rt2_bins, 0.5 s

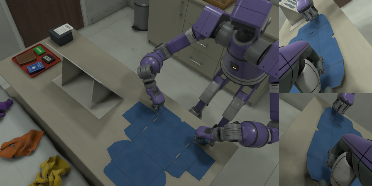R 475 -160 29, 1 -1 -100, 13 99 -1, 11, tips 15 14 109, 20 35 72, 6 43 74, -10 40 66. L 460 134 28, 0 0 -100, -22 98 0, 10, tips 15 -14 109, 20 -35 72, 6 -43 74, -10 -40 66. Base. Camera 1121 340 1121, -45 -45 -77, -73 69 3

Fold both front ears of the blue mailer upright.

0 127 147 143 105 131 128 242 128 128 128 128 128 128 128 128 128 128 128 128 129 109 143 151 132 128 243 128 128 128 128 128 128 128 128 128 128 128 128 128 128 128
